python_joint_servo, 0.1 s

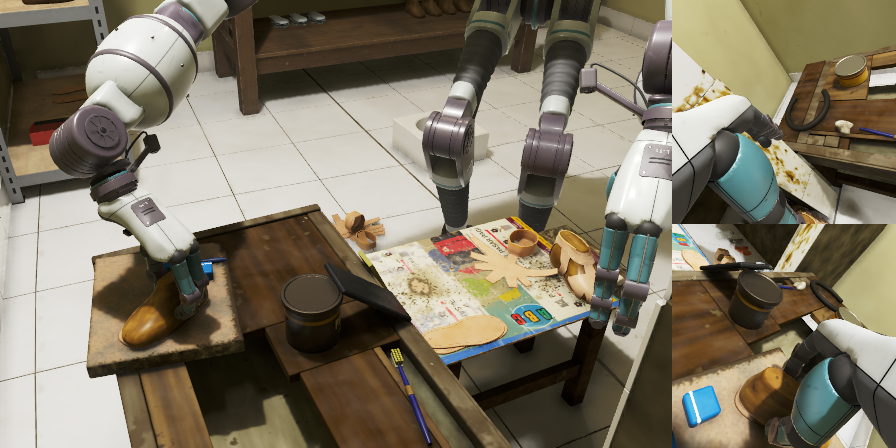R joints 88 37 -59 49 101 -63 -81, 862 -336 464, 1 0 -100, 28 96 0, 43, tips 22 25 153, 30 87 155, 6 89 155. L joints 56 17 -8 107 13 -86 12, 785 240 623, 0 0 -100, -100 0 0, 119, tips 21 13 152, 30 -130 154, 6 -130 154. Torso joints 252. Camera 1430 177 1072, -76 -33 -55, -40 92 0
right.servo_j([1.543, 0.646, -1.025, 0.860, 1.771, -1.101, -1.415])
right.gripper.move(0.043)
right.move_thumb(0.022, 0.025, 0.153)
right.move_index(0.030, 0.087, 0.155)
right.move_middle(0.006, 0.089, 0.155)
left.servo_j([0.985, 0.294, -0.138, 1.868, 0.233, -1.507, 0.213])
left.gripper.move(0.119)
left.move_thumb(0.021, 0.013, 0.152)
left.move_index(0.030, -0.130, 0.154)
left.move_middle(0.006, -0.130, 0.154)
torso.move(0.252)

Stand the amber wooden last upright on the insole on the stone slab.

right.servo_j([1.543, 0.647, -1.024, 0.860, 1.772, -1.102, -1.415])
right.gripper.move(0.044)
right.move_thumb(0.022, 0.024, 0.153)
right.move_index(0.030, 0.088, 0.155)
right.move_middle(0.006, 0.090, 0.155)
